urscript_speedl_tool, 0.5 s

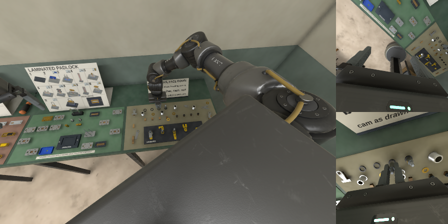R -67 708 497, 0 100 0, 99 0 12, 14. L -477 340 202, 0 100 0, 81 0 58, 110. Head -36 58. Camera 746, 0 85 53, 100 0 0

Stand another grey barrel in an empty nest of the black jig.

speedl(in_tool([-0.059, 0.052, -0.095, 0.00, 0.00, 0.00]), a=5) # right
rq_move(255) # right
speedl(in_tool([0.000, 0.000, 0.000, 0.00, 0.00, 0.00]), a=5) # left
rq_move(0) # left
set_head([0.00, 0.00])
